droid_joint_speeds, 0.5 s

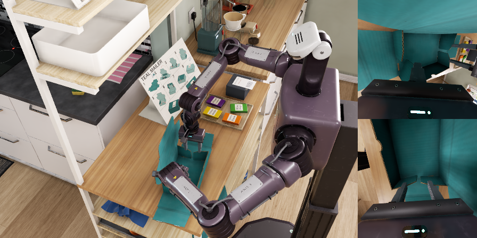R joints 89 22 -113 88 -67 1 68, 473 -85 84, -3 0 -100, 100 -3 -3, 55. L joints 65 49 -89 94 -51 9 125, 470 99 84, 0 -57 -82, -10 -82 56, 0. Torso joints 875. Base. Camera 176 1000 1374, 22 -68 -70, -96 -27 -5

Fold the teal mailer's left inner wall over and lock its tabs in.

[0.00, 0.00, 0.00, 0.00, 0.00, 0.00, 0.00, 0.48, 0.14, 0.33, -0.02, -0.12, -0.22, 0.25, -0.23, 1.00, 0.000, 0.000, 0.000, 0.000]
